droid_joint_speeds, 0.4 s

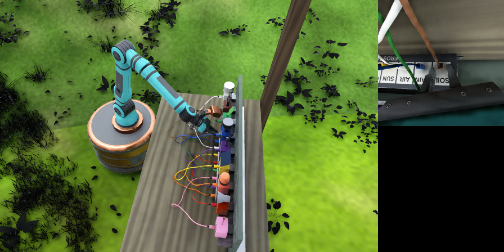R joints 25 9 109 68 20 -95, 830 -278 873, 83 -3 -56, -11 97 -21, 28. Base. Camera 882 -1327 2198, -13 62 -77, 97 23 2

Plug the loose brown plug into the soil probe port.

[0.03, -0.10, 0.04, -0.20, 0.05, 0.20, 0.75, 0.000, 0.000, 0.000]
